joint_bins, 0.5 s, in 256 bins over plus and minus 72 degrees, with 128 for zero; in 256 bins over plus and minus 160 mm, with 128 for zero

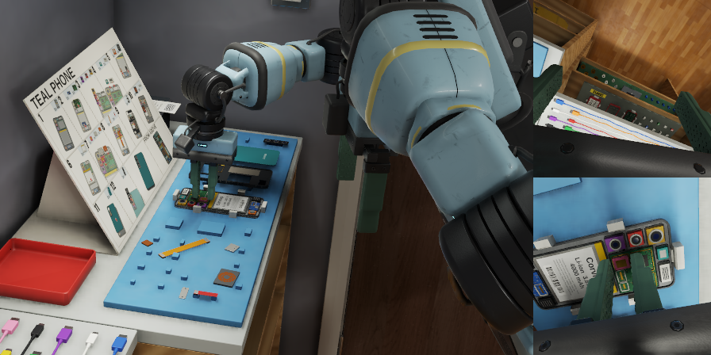R joints 121 71 -95 106 -90 87 -39, 473 -403 37, 0 0 -100, 97 -26 0, 18. L joints 160 40 -82 114 -46 106 -97, 330 157 335, 0 0 -100, 0 100 0, 110. Torso joints 378. Base. Camera 538 923 744, -12 -88 -45, -99 10 7

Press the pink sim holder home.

128 128 128 128 128 128 128 1 128 128 128 128 128 128 128 255 128 128 128 128
